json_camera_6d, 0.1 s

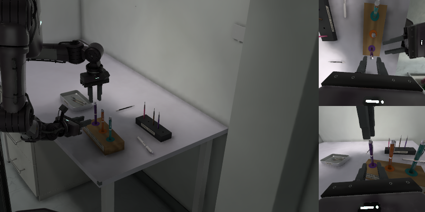R -314 61 1730, 54 -18 82, 82 33 -47, 31. L -273 -32 1738, -6 87 49, -84 22 -50, 28. Base. Camera 998, 6 -87 -48
{"right": {"position": [-0.314, 0.061, 1.730], "rotation": [0.182, -0.928, -0.325, 0.821, 0.326, -0.469], "gripper": 0.031}, "left": {"position": [-0.273, -0.032, 1.738], "rotation": [0.547, 0.439, -0.713, -0.835, 0.224, -0.503], "gripper": 0.028}, "base": [0.000, 0.000, 0.000]}

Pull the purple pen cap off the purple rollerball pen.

{"right": {"position": [-0.300, 0.056, 1.752], "rotation": [0.183, -0.928, -0.324, 0.821, 0.326, -0.469], "gripper": 0.031}, "left": {"position": [-0.275, -0.013, 1.750], "rotation": [0.547, 0.438, -0.714, -0.835, 0.224, -0.502], "gripper": 0.028}, "base": [0.000, 0.000, 0.000]}
